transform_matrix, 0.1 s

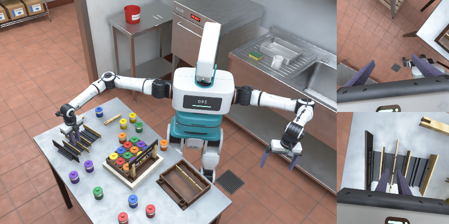R 225 -724 42, 0 0 -100, -86 51 0, 26. L 433 378 249, 0 0 -100, -1 -100 0, 128. Base. Camera 1325 -121 1406, -72 -4 -69, -9 100 4
right matrix: -0.506 -0.862 -0.005 0.225 -0.862 0.506 -0.001 -0.724 0.003 0.004 -1.000 0.042; gripper: 0.026
left matrix: 1.000 -0.008 0.001 0.433 -0.008 -1.000 -0.002 0.378 0.001 0.002 -1.000 0.249; gripper: 0.128
base: 0.000 0.000 0.000

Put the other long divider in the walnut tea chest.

right matrix: -0.506 -0.862 0.001 0.225 -0.862 0.506 0.005 -0.724 -0.004 0.002 -1.000 0.035; gripper: 0.000
left matrix: 1.000 -0.008 0.001 0.432 -0.008 -1.000 -0.002 0.378 0.001 0.002 -1.000 0.249
